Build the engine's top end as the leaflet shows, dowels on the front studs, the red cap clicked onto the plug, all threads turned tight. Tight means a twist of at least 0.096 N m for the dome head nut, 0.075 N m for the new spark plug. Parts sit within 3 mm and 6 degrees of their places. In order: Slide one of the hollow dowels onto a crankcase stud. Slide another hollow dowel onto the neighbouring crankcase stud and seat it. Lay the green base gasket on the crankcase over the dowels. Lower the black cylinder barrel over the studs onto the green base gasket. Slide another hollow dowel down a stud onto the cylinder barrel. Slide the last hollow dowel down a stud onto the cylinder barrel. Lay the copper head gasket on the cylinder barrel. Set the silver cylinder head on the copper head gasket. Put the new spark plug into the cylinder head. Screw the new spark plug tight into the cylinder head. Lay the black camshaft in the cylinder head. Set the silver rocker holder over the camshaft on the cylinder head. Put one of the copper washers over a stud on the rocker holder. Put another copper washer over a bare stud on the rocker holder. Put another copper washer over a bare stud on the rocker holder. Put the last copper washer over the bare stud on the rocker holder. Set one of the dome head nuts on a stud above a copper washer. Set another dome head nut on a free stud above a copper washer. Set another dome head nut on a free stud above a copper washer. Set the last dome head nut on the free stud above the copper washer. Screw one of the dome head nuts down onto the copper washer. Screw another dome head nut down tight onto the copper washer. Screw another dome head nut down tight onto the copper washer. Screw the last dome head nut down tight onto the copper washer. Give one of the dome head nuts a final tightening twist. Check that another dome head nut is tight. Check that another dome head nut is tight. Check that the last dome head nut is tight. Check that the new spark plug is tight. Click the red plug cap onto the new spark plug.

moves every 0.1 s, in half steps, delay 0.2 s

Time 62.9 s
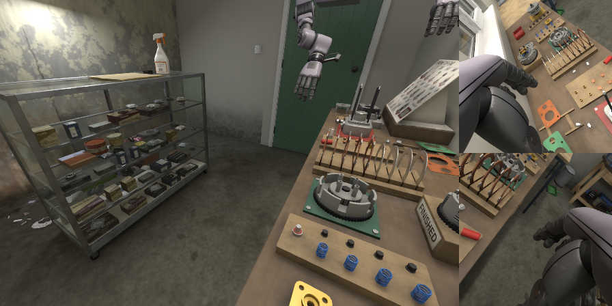C527 R588541464500600500449500414096t515488623i526605624m505606625r484606622l460602603e597454558 L690482463500600500551500586096t515512623i526395624m505394625r484394622l460398603e768440533

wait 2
R494502501499502502500
R486506504496506502500
R475510509494512501500
R466514514493516502500
R455516515489518504500
R448518520486522504500
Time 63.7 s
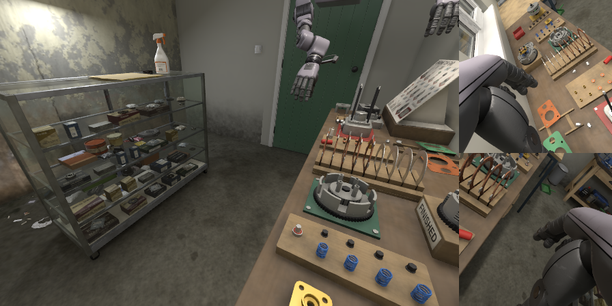C527 R584543465499600497443497418096t515488623i526605624m505606625r484606622l460602603e597455559 L690482463500600500551500586096t515512623i526395624m505394625r484394622l460398603e768440533

R439518526483526505500
R434518529481526505500
R427518534478526505500
R422514537474528507500
R417510544470526509500
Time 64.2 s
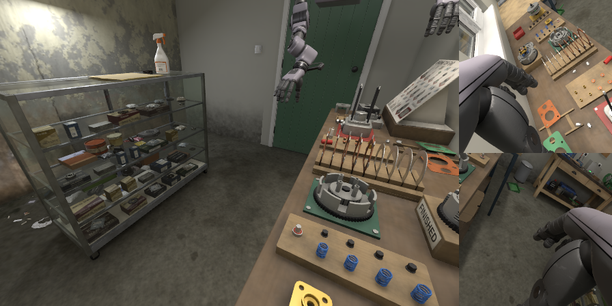C527 R565548472492598481426481436096t515488623i526605624m505606625r484606622l460602603e595463568 L690482463500600500551500586096t515512623i526395624m505394625r484394622l460398603e768440533

R417502547467522509500
R416492548463520509500
R418478545460512509500
R424460542457502509500
R436440536456490511500
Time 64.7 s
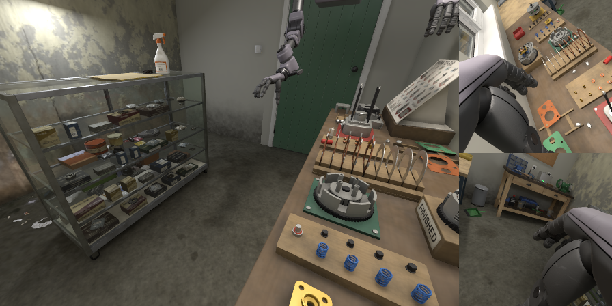C527 R544547482480588456418461459096t515488623i526605624m505606625r484606622l460602603e594471579 L690482463500600500551500586096t515512623i526395624m505394625r484394622l460398603e768440533

R455420528457472512500
R478402521464454513500e496526573
R504398521480444512500e497520569
R526408526496440512500
R535428536510446510500
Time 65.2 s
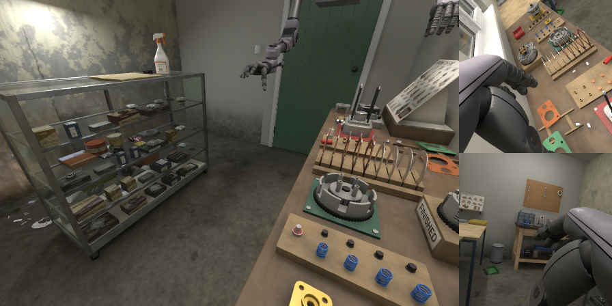C527 R533524489492564423436438455096t515488623i526605624m505606625r484606622l460602603e592480601 L690482463500600500551500586096t515512623i526395624m505394625r484394622l460398603e768440533

R534444550524452509500
R527460562532462508500
R517470575539472508500
R508476583545480508500
R500476590546490506500
